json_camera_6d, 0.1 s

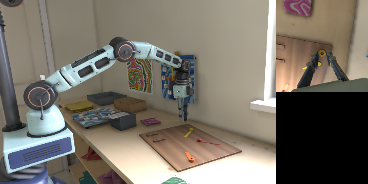R 247 138 1049, 7 98 18, 67 -18 72, 27. Base. Camera 404, -7 -98 -18
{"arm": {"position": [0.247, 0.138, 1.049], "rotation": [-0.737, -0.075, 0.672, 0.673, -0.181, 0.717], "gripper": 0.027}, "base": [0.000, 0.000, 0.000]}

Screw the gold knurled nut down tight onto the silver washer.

{"arm": {"position": [0.229, 0.094, 1.045], "rotation": [-0.804, -0.055, 0.592, 0.590, -0.188, 0.785], "gripper": 0.000}, "base": [0.000, 0.000, 0.000]}
